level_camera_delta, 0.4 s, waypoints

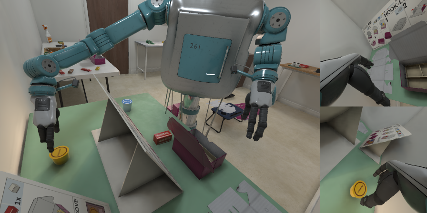R -305 360 350, -6 100 1, 35 3 -94, 48, tips 15 3 124, 15 90 126, 6 44 74. L 301 253 363, 3 99 -10, 33 8 94, 96, tips 15 12 123, 21 -106 124, 4 -106 125. Base. Camera 465, 5 51 86, 99 -10 0

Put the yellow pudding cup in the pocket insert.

R501569500501503502499t500501500i500499500m499500500 L500500500
